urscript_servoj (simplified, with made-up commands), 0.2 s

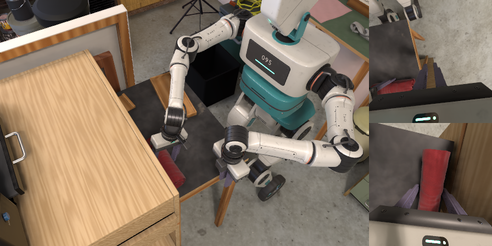R joints 94 0 -104 51 -88 76 -32, 622 -17 25, 20 -3 -98, 97 -12 21, 79. L joints 102 38 -92 84 -81 97 -142, 522 220 126, 0 0 -100, 13 99 0, 20. Torso joints 309. Base. Camera 906 488 1064, -36 -47 -81, -80 60 1
right: servoj([1.6492, -0.0009, -1.8065, 0.8828, -1.5413, 1.3325, -0.5507])
right: rq_move(98)
left: servoj([1.7826, 0.6716, -1.6038, 1.4591, -1.4157, 1.6878, -2.4734])
left: rq_move(216)
set_torso([0.309])
set_base([0.000, 0.000, 0.0000])

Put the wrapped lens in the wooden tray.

right: servoj([1.6488, -0.0028, -1.8066, 0.8808, -1.5414, 1.3320, -0.5513])
right: rq_move(178)
